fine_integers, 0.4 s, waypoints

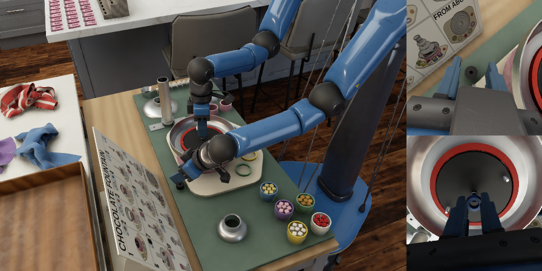R 561 1 134, 0 0 -100, 34 94 0, 22. L 683 113 85, 42 -51 -75, -77 -64 0, 41. Base. Camera 845 814 835, -25 -72 -64, -93 36 -3
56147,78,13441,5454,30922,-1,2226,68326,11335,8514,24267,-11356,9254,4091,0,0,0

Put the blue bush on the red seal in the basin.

56133,41,11202,5449,30903,18,13,68323,11320,8520,24266,-11357,9258,4091,17,-6,-1
